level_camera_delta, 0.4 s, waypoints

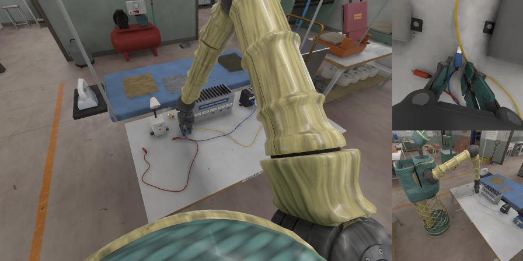R -60 714 670, -6 99 16, 94 0 33, 27. Base. Head -26 47. Camera 737, 0 73 68, 100 0 0

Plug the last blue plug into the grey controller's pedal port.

R502503500500500500473 B500500500
